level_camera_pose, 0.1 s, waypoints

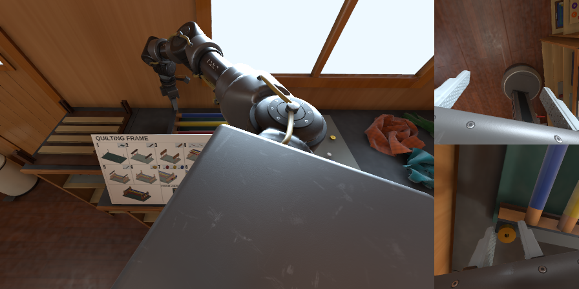R -221 571 692, 0 100 0, 45 0 -89, 35. L -585 283 -162, 0 100 0, 44 0 90, 110. Base. Head -64 53. Camera 701, 0 80 61, 100 0 0
R445643423500600500545500411035 L354571210500600500544500590110 B500500500 E500500

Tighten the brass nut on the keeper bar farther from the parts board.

R445643423500600500598500478035 B500500501 E502500
